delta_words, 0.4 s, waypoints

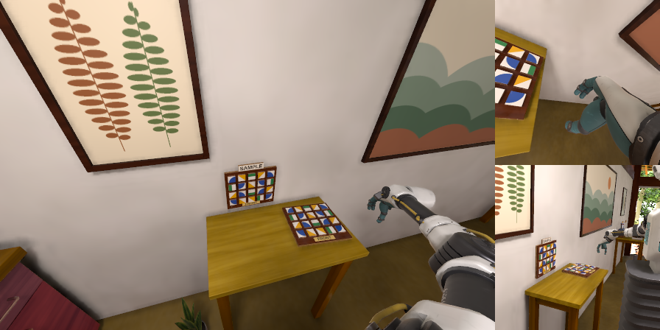R 589 590 540, -1 100 0, 19 0 98, 61, tips 14 9 125, 24 84 125, 6 85 125, -10 40 65, -22 40 59. Base. Camera 730, 0 52 86, 100 0 0

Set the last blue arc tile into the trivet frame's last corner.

R right 2 up 2 cw 1 open 1t500500500i500500500m500501500r500500500l501499501 B500500500
